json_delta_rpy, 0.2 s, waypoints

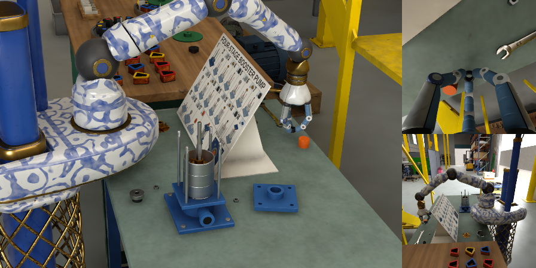R 640 -80 36, 0 0 -100, 96 27 0, 15, tips 0 -15 146, 13 8 146, -15 8 146. Base. Camera -505 -1480 958, 45 76 -47, 87 -50 2

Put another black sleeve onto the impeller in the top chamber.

{"arm": {"position": {"x": -1.2, "y": -1.8, "z": 43.7}, "rotation": {"roll": 0.0, "pitch": 0.1, "yaw": -0.1}, "grip": 0.00, "thumb": {"thumb_x": 0.0, "thumb_y": 8.7, "thumb_z": -4.3}, "index": {"index_x": -10.8, "index_y": -6.2, "index_z": -5.9}, "middle": {"middle_x": 10.6, "middle_y": -5.5, "middle_z": -5.7}}, "base": {"forward": -0.1, "left": 0.1, "turn_left": 0.0}}
